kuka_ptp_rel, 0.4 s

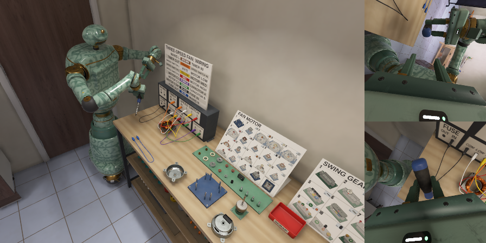R joints 84 41 -67 111 130 -100 -1, 439 -87 206, -9 46 -89, 98 17 -1, 29. L joints 81 43 -55 115 141 -85 82, 401 46 304, -18 -77 -62, -14 -60 79, 47. Torso joints 306. Base. Camera 1082 -1178 932, -23 77 -60, 95 31 4

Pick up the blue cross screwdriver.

R: PTP_REL {A1 -1.57, A2 -1.69, A3 -0.05, A4 10.40, A5 -15.28, A6 12.60, A7 19.88}
R: GRIP(0.1)
